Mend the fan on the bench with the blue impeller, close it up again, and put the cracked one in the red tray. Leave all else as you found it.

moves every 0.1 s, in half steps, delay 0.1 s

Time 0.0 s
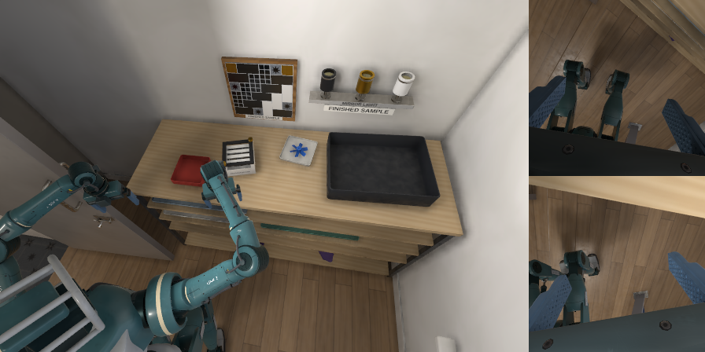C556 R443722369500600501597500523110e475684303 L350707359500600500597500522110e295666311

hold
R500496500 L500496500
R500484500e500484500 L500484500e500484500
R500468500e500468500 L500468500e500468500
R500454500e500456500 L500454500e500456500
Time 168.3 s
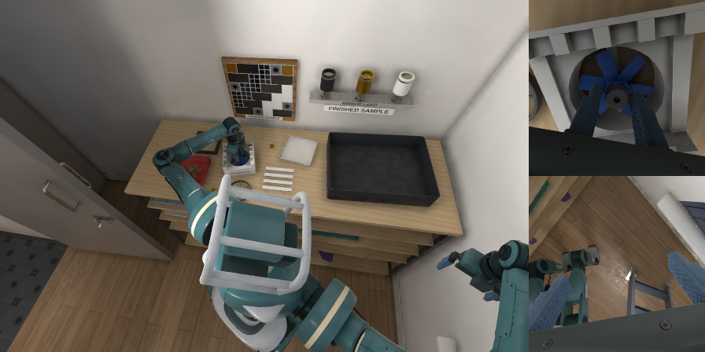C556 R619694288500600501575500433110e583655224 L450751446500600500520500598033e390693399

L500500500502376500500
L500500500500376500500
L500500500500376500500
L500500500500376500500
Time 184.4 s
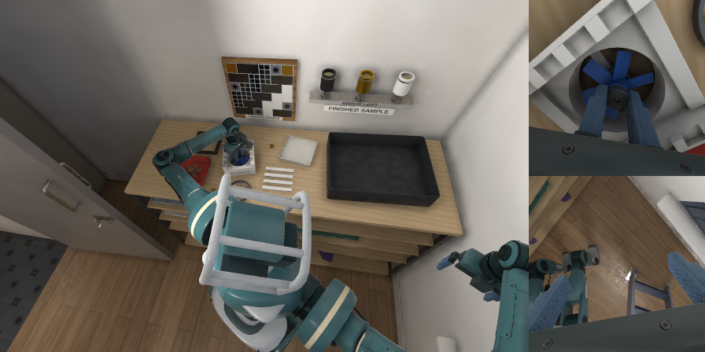C556 R619694288500600501575500433110e583654223 L450751445501600500422501437023e390694399

L500504500500624502500
L500504500500624502500
L500504500500624502500
L500504500500624500500
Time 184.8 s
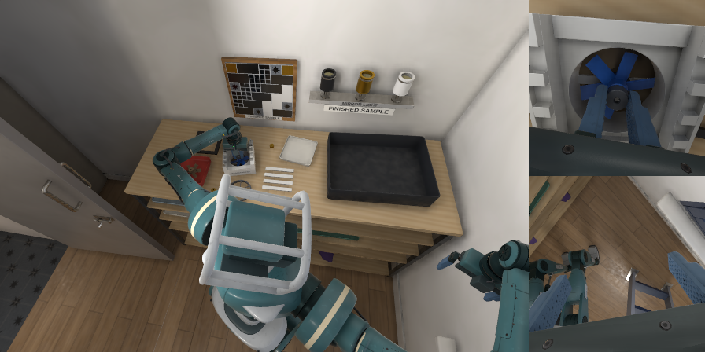C556 R619694288500600501575500433110e583654223 L450751445500600500402500520022e390694399

L500504500500624500500
L500504500500626502500
L500504500500626502500
L500504500500624500500
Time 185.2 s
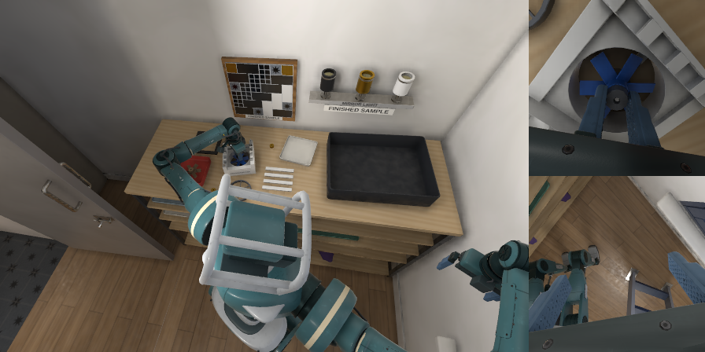C556 R619694288500600501575500433110e583654223 L450751445500600500454500589022e390694399

L500504500500624500500
L500504500500624500500
L500504500500624500500
L500504500500624502500
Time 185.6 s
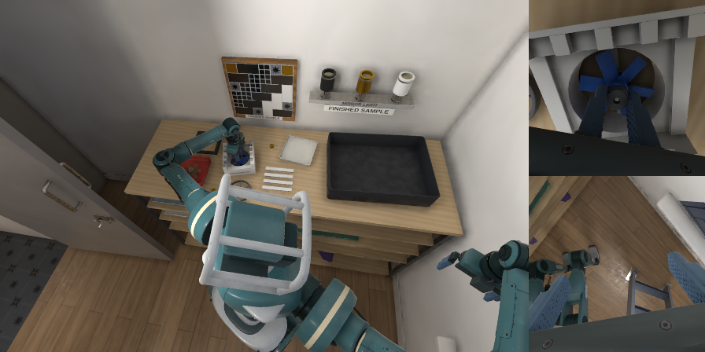C556 R619694288500600501575500433110e583654223 L450752446501600500539500592022e390694399

L500504500500624502500
L500504500500624502500
L500504500500624502500
L500504500500624502500e500498502
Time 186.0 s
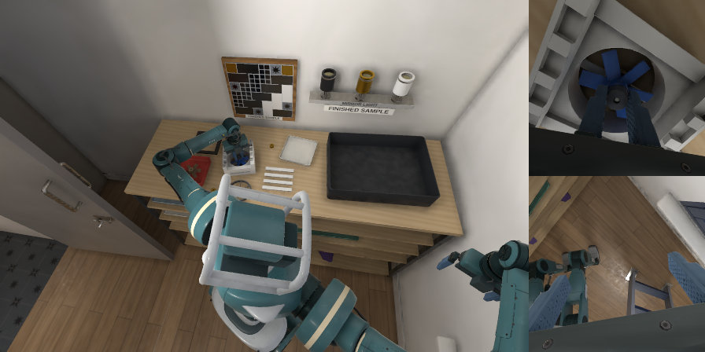C556 R619694288500600501575500433110e583654223 L450752446501600500596499528022e390694399

L500504500500626502500
L500504500500624502500
L500504500500598502500
L500504500500550502500
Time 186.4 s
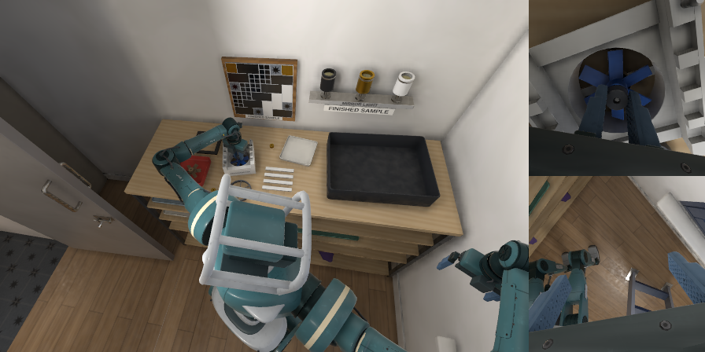C556 R619694288500600501575500433110e583655223 L450752446501600500583499445022e390694399

hold
L500502500500502502500
hold
hold
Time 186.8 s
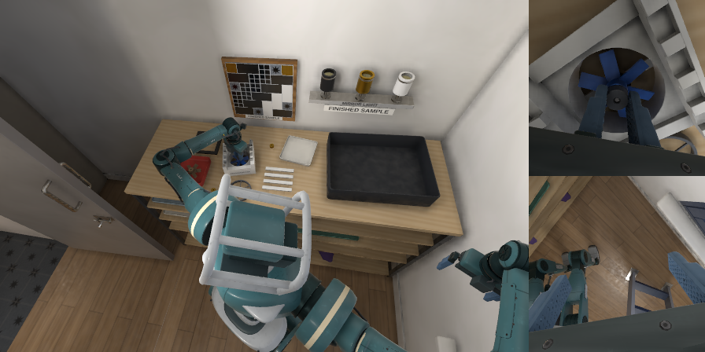C556 R619694288500600501575500433110e583655223 L450752446500600500575500434022e390694399

L500502500500498500511
hold
hold
hold
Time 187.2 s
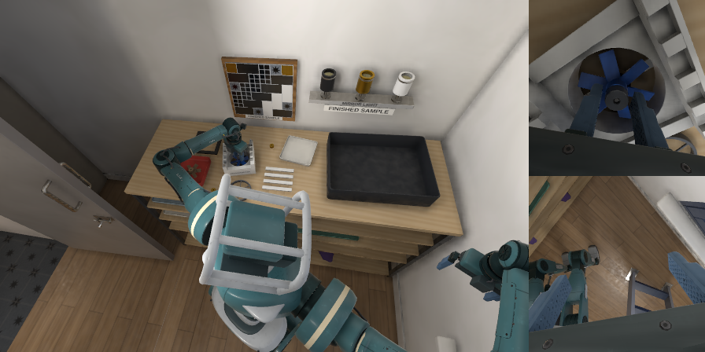C556 R619694288500600501575500433110e583655223 L450752446500600500576500435033e390694399

L500500500500478500500
L500498500500436500500
L500498500500404500500
L500498500500392500500
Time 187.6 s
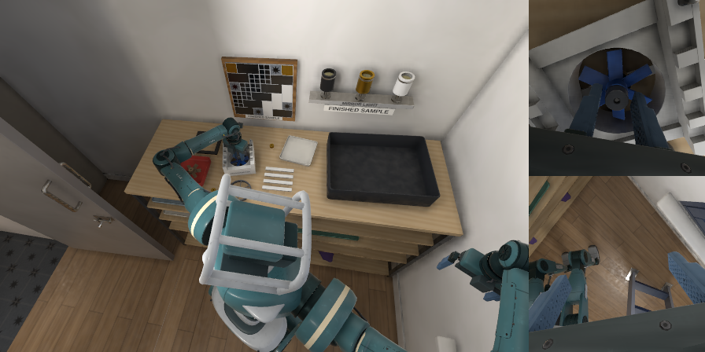C556 R619694288500600501575500433110e583654223 L450752446500600500591500459033e390694399

L500500500500390500500
L500500500500388500500
L500500500502390500500
L500500500502390500500
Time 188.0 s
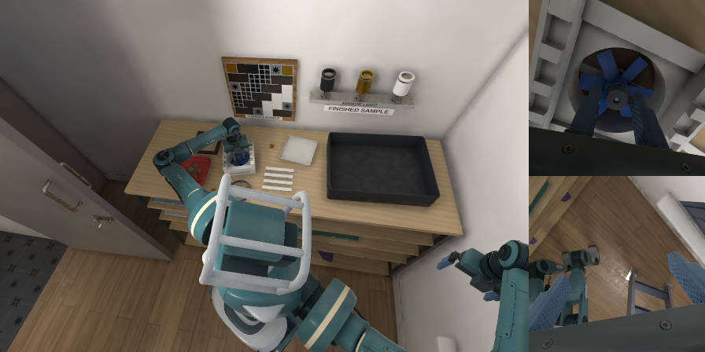C556 R619694288500600501575500433110e583654223 L450752446500600500593500536033e390694399

L500500500500390500500
L500500500500390500500
L500502500500390500500
L500500500500390500500
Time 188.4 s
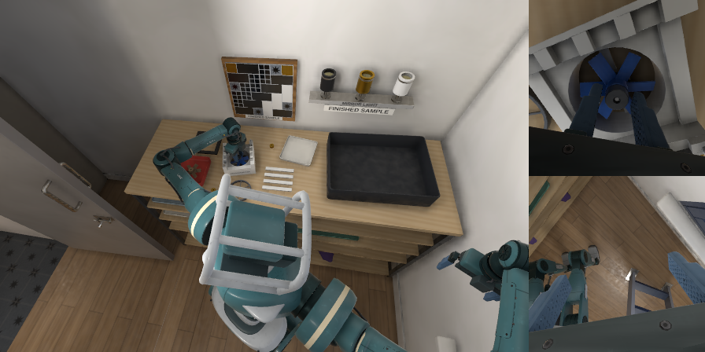C556 R619694288500600501575500433110e583654223 L450752446500600500541500591033e390694399

L500500500500390498500
L500500500502390500500
L500500500502390500500
L502500500500390500500
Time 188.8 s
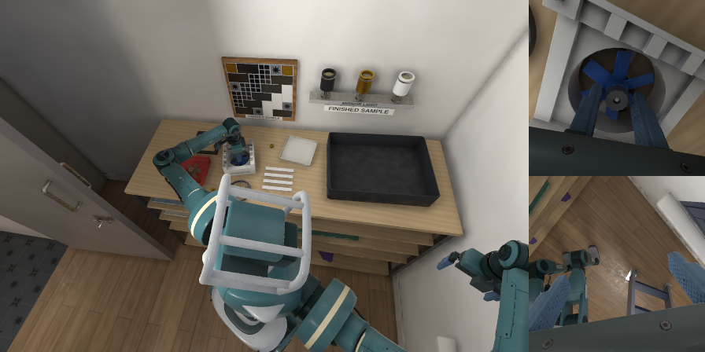C556 R619694288500600501575500433110e583654223 L450752445500600500464500593033e390694399

L500500500500414500489
L500500500500456500500
hold
hold
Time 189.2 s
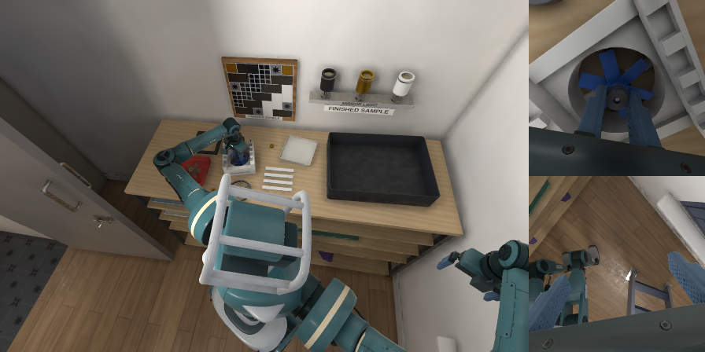C556 R619694288500600501575500433110e583654223 L450752446500600500424500566023e390694399

L500500500500526500500
L500502500500570500500
L500502500500604500500
L500502500500616500500
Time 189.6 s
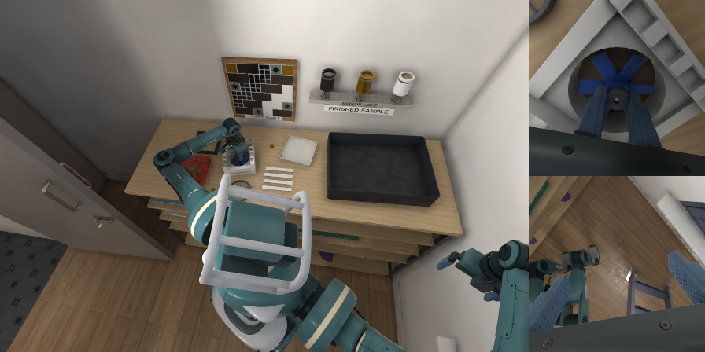C556 R619694288500600501575500433110e583654223 L450752446500600500449500586023e390694399

L500502500500618500500
L500502500500618500500
L500502500500618500500
L500502500500618502500
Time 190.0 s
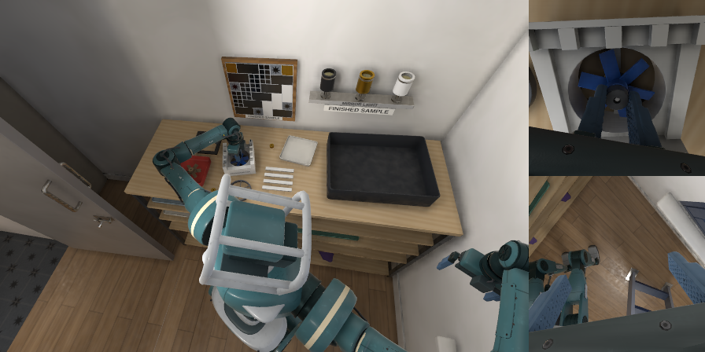C556 R619694288500600501575500433110e583654223 L450752445501600500529499596023e390694399

L500502500500618502500
L500502500498618500500
L500502500498604500500
L500502500500578500500
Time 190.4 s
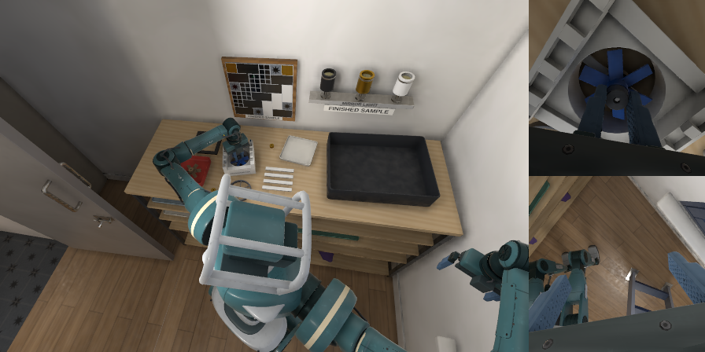C556 R619694288500600501575500433110e583655223 L450752445501600500590500543024e390694399

L500502500500558500500
L500500500500550500500e501494504
L500500500500538500500
hold
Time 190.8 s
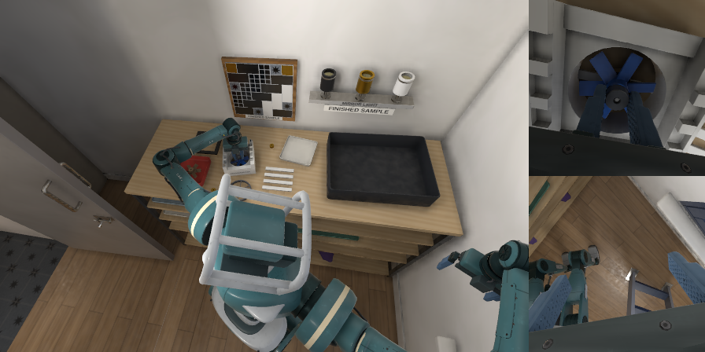C556 R619694288500600501575500433110e583654223 L450752445500600500600500502025e390694399

hold
hold
L500500500500500500507
hold
hold
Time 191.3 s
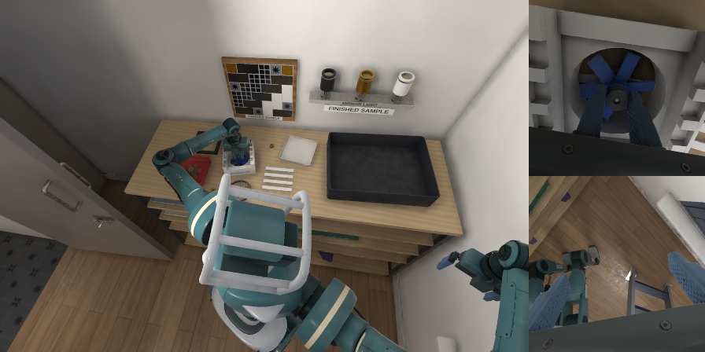C556 R619694288500600501575500433110e583654223 L450752445501600500600499498029e390693399

hold
L500488500
L500464500
L502442486500496500500
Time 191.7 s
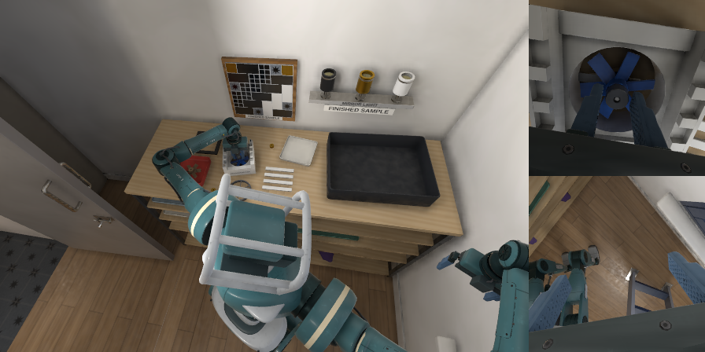C556 R619694288500600501575500433110e583654223 L450750445501600500600499498032e390693399

L504432460500488500500
L505442430500478500503
L505464404500470500500
L506486386498464500500
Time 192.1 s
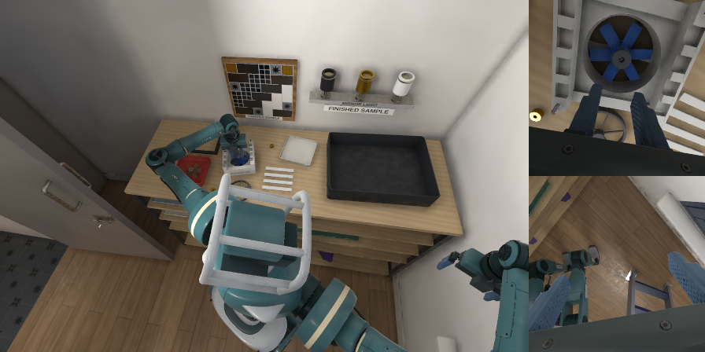C556 R619694288500600501575500433110e583654223 L450738435501600501600499508035e387688396

L507500380498462500500e468452457
L506518384498462500500
L507538392498466500500
L505554416498474500500
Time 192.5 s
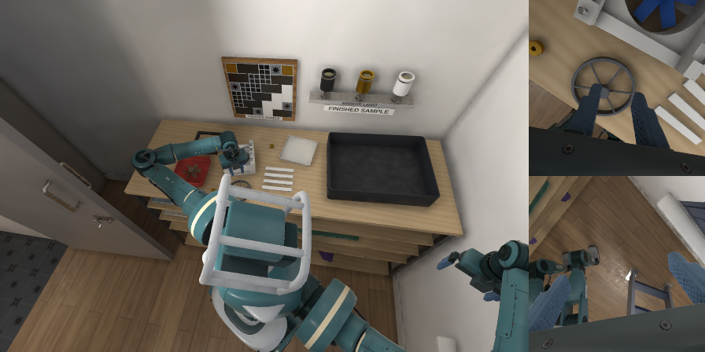C556 R619694288500600501575500433110e583655223 L451739411500600501594500534035e381678388

L504560448498484500500
L501548478
L501524492500498500500
hold
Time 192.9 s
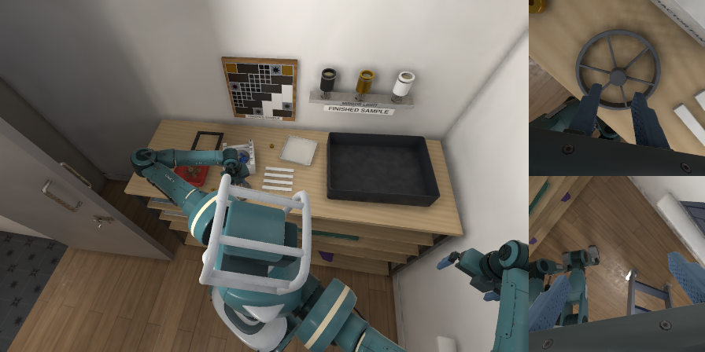C556 R619694288500600500575500433110e583654223 L452750402500600500590500544035e380676387

hold
hold
L494506509
L489512517
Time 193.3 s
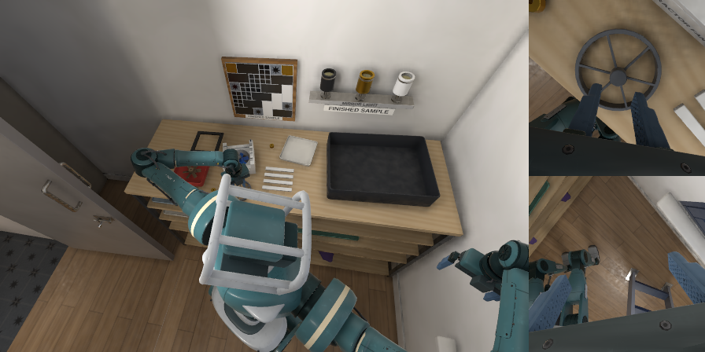C556 R619694288500600501575500433110e583654223 L452750402500600500590500544035e381676387

L492522513
L497528506
L500530500
L500528500
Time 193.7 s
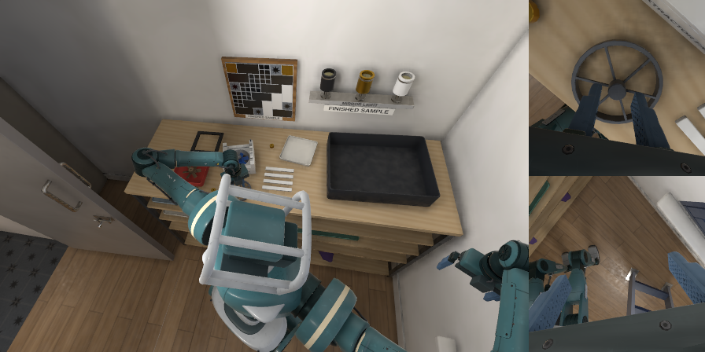C556 R619694288500600501575500433110e583655223 L451755404500600500590500544035e381676388

L500520500
L502510500500500500465
L500504500
L500502500
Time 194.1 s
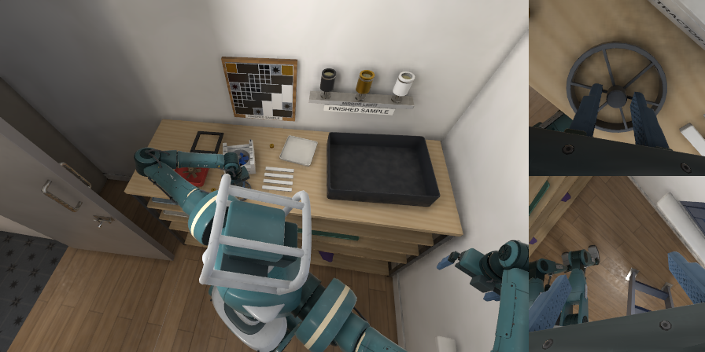C556 R619694288500600501575500433110e583655223 L451758404500600500590500544029e382678389

hold
hold
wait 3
L499476504
L500448510500496500500
